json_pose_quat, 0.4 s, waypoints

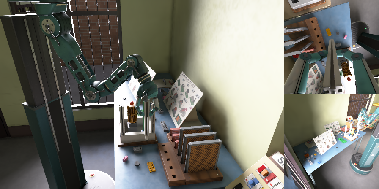R 488 94 1083, 0 0 -100, -99 12 0, 20, tips 0 -19 151, 18 10 151, -13 8 150. Base. Camera 855 -596 1565, -44 78 -44, 87 49 -1
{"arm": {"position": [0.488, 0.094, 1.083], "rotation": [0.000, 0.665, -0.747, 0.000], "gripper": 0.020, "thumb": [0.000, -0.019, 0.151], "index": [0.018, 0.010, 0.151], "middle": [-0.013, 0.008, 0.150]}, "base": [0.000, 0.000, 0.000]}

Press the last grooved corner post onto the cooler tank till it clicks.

{"arm": {"position": [0.487, 0.094, 1.083], "rotation": [0.000, 0.665, -0.747, 0.001], "gripper": 0.005, "thumb": [0.001, 0.002, 0.139], "index": [-0.010, -0.011, 0.129], "middle": [0.009, -0.004, 0.135]}, "base": [-0.114, 0.000, 0.000]}
